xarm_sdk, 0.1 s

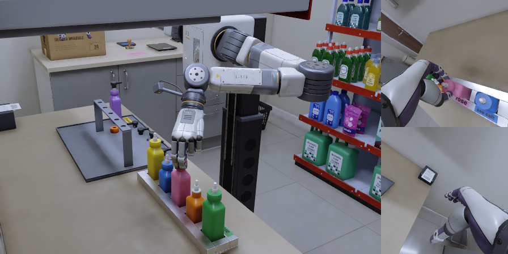R 491 -434 325, 0 0 -100, 100 0 0, 96, tips 15 -12 123, 21 106 124, 4 106 125, -13 107 122, -28 104 102. L 410 513 154, -1 1 -100, -62 -78 0, 23, tips 16 -27 124, 24 -66 126, 6 -63 125, -10 -43 56, -22 -41 51. Base. Camera 792 1346 640, -40 -83 -39, -90 43 1
right.set_servo_cartesian([491.1, -434.5, 325.3, 180.0, -0.1, 90.0])
right.set_gripper_position(850)
right.move_thumb(15.0, -12.0, 123.1)
right.move_index(21.1, 105.6, 124.2)
right.move_middle(4.0, 106.3, 125.3)
right.move_ring(-12.5, 106.7, 121.6)
right.move_little(-28.1, 104.4, 102.2)
left.set_servo_cartesian([409.6, 513.3, 153.9, -179.8, 0.8, -38.3])
left.set_gripper_position(200)
left.move_thumb(15.7, -27.0, 124.0)
left.move_index(23.8, -66.3, 125.5)
left.move_middle(5.5, -62.9, 124.7)
left.move_ring(-10.5, -42.8, 55.9)
left.move_little(-22.0, -41.5, 51.3)
base.move(0.0, 0.0, 0.0)

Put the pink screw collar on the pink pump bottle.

right.set_servo_cartesian([491.7, -434.2, 324.8, 180.0, 0.0, 90.0])
right.move_thumb(14.9, -12.0, 123.1)
left.set_servo_cartesian([410.7, 512.8, 151.9, -180.0, 0.4, -66.3])
left.set_gripper_position(67)
left.move_thumb(17.7, -46.8, 117.9)
left.move_index(22.0, -53.5, 121.6)
left.move_middle(5.5, -57.0, 122.8)
left.move_ring(-10.2, -42.7, 56.0)
left.move_little(-21.3, -40.6, 51.9)
base.move(0.0, 0.1, 0.0)
